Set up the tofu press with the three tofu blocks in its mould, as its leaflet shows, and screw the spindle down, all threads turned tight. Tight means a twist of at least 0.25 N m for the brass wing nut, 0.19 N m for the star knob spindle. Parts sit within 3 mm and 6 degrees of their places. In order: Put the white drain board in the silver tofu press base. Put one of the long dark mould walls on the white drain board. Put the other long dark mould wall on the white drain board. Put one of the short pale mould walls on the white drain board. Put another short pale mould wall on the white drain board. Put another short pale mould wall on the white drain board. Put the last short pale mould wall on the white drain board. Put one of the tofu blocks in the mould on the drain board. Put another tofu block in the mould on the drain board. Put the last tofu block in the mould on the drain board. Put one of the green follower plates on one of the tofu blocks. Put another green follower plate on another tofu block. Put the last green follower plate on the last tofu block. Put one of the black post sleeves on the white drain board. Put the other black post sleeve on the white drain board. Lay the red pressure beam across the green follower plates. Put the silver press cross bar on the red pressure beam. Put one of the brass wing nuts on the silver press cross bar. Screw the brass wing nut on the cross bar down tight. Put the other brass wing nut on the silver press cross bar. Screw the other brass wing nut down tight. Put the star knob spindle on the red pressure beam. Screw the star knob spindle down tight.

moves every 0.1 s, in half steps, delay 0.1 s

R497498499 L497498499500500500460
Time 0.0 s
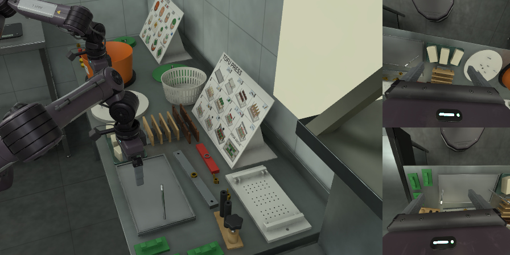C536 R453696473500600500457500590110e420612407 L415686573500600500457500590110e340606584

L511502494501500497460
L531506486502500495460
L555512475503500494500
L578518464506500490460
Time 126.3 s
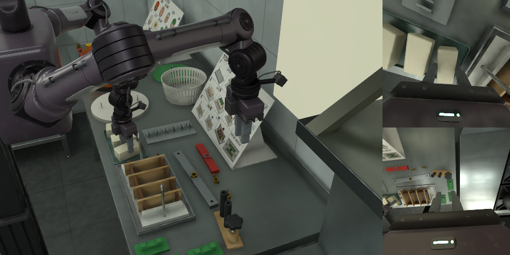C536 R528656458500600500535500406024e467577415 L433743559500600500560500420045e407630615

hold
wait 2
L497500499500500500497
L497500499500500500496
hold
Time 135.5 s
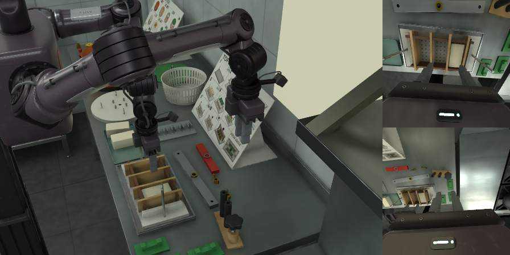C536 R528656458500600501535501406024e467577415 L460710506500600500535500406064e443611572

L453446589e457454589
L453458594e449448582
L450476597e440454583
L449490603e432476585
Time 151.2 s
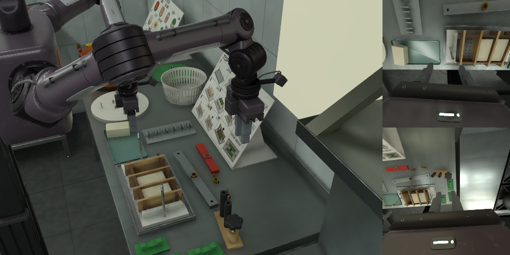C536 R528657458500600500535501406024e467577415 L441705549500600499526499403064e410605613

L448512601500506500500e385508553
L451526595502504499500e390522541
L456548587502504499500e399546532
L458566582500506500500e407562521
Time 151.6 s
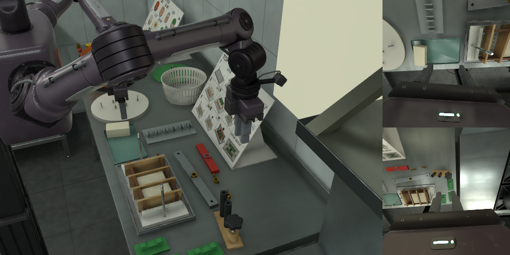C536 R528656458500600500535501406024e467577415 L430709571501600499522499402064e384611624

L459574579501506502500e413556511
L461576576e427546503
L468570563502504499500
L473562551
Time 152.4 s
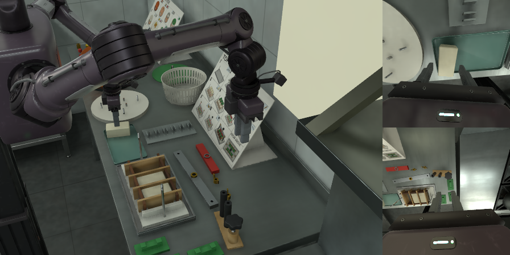C536 R528656458500600500535500406024e467577415 L419736595499600499517499401064e365623625

hold
hold
hold
hold
L500498496
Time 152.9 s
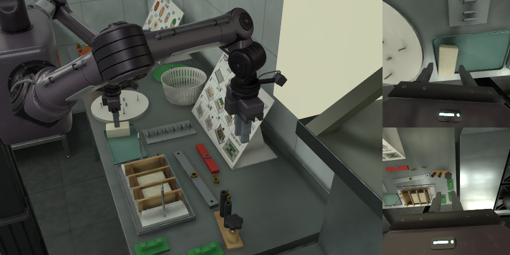C536 R528656458500600500535500406024e467577415 L419736595500600500517500401064e365623625

L502500495
L500500496
hold
hold
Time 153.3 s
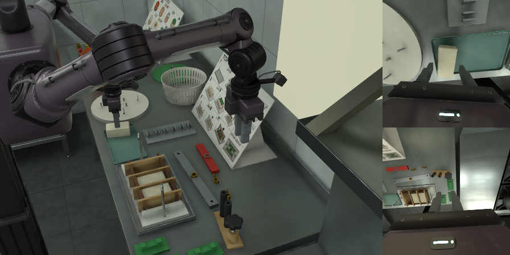C536 R528656458500600500535500406024e467577415 L419736594500600500517500401064e366624625

L497506499
L495516498499500498497
L496522497
L497526499
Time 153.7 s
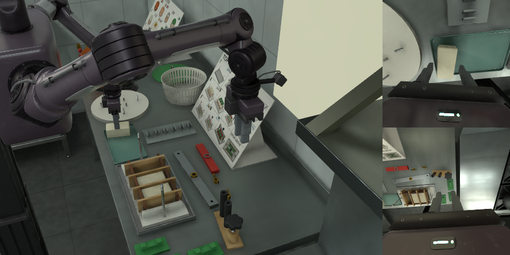C536 R528656458500600500535500406024e467577415 L419739594500600499517499401064e367625625

L497522499
L499516498
L498508496502500499497
hold
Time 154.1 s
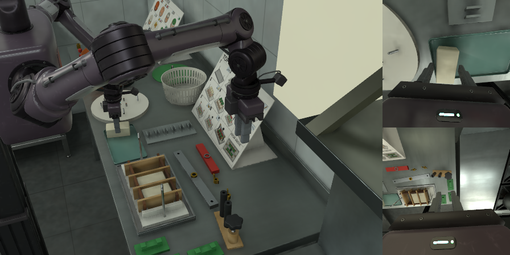C536 R528656458500600500535500406024e467577415 L419743594500600500517500401058e369626625

L497498499500500500497
hold
L500498500500500500497
hold
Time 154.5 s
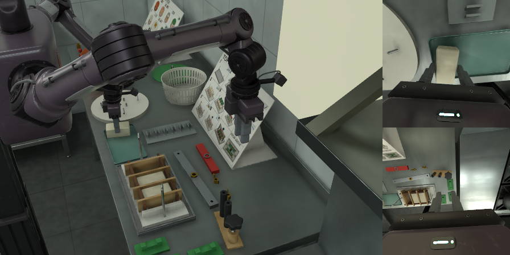C536 R528656458500600500535500406024e467577415 L419743594500600500517500401052e369626625

L499498498500500500497
hold
L497498499500500500497
hold
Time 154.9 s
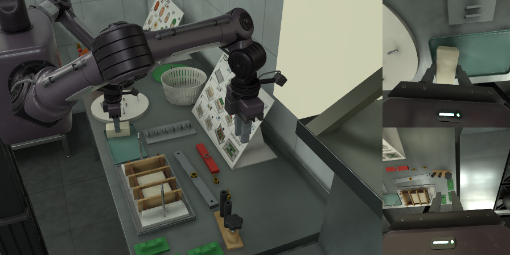C536 R528656458500600500535500406024e467577415 L419743594500600500517500401048e369626625

hold
L499498498500500500497
hold
hold
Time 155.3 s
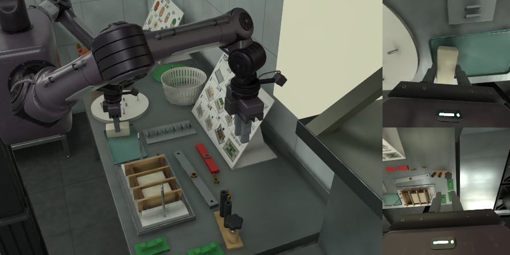C536 R528656458500600500535500406024e467577415 L419743594500600500517500401045e369626625

L497498499500500500497
hold
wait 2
L499500498500500500497
L499500498500500500496
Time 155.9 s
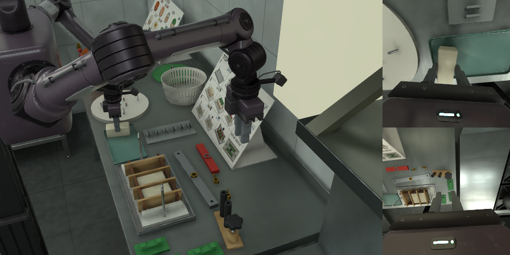C536 R528656458500600500535500406024e467577415 L419743594500600500517500401042e369626625

hold
hold
L497490499
L499478498
L500466496
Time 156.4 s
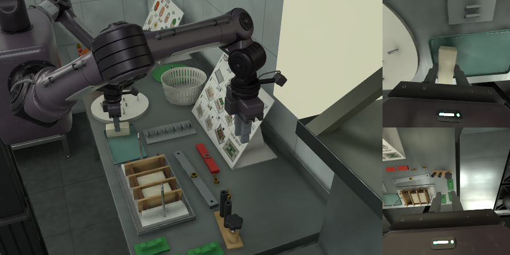C536 R528657458500600500535500406024e467577415 L419742594500600500517500401040e368625625

L501454493
L507440483500498500500
L512430471
L517422464500498500500e517480502
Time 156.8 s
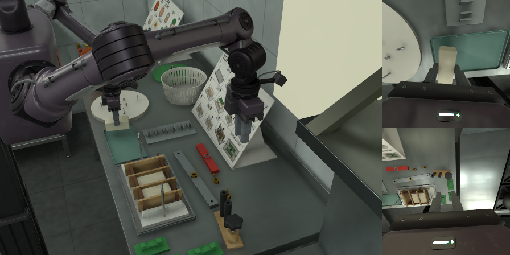C536 R528656458500600500535500406024e467577415 L420731591500600499517499402040e365623625

L521418459500496500500
L522416456
L521416455500498500500
L519416456500496500500
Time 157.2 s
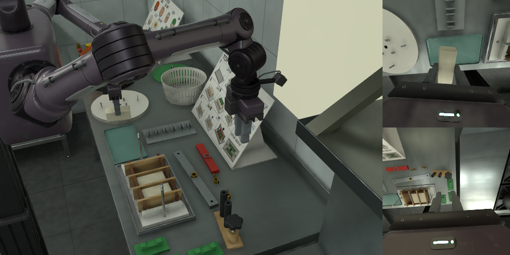C536 R528656458500600500535500406024e467577415 L425712582500600499519499402040e371618625

L521418455500496500500e553454496
L524428448500496500500e568434491
L529444441500496500500e579430482
L534466429500496500500e596432468
